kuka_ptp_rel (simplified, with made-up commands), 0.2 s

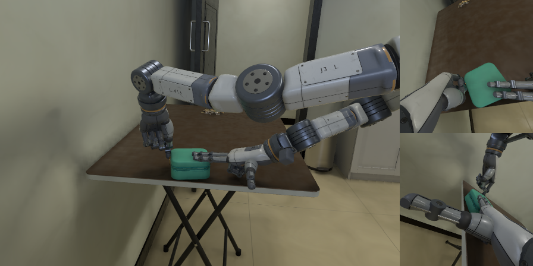R joints 51 -15 -93 70 2 -60 73, 411 252 -16, 24 15 -96, 82 50 28, 96, tips 122 2 32, 26 156 77, 3 167 80, -9 32 68, -27 32 60. L joints 64 37 -29 34 63 -84 -41, 536 358 50, -30 -2 -95, -85 46 26, 0, tips 26 -83 89, 20 -104 124, 5 -34 77, -9 -33 67, -19 -35 61. Torso joints 477. Camera -88 765 348, 74 -60 -30, -63 -78 3

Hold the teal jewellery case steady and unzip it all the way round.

R: GRIP(95.6)
L: PTP_REL {A1 0.20, A2 -0.18, A3 -0.06, A4 -0.46, A5 -0.07, A6 0.14, A7 -0.19}
